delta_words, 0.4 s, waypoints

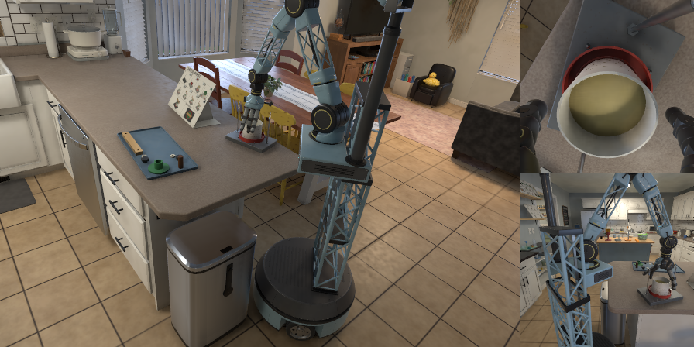R 35 805 1844, -2 100 0, -24 0 -97, 149, tips 0 -87 176, 30 124 157, 0 85 178, -30 123 158. Base. Camera 923, 5 52 85, 100 -10 0

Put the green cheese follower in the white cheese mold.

R left 19 up 63 near 18 close 28t500513499i500500500m500483499r500501499 B500500500
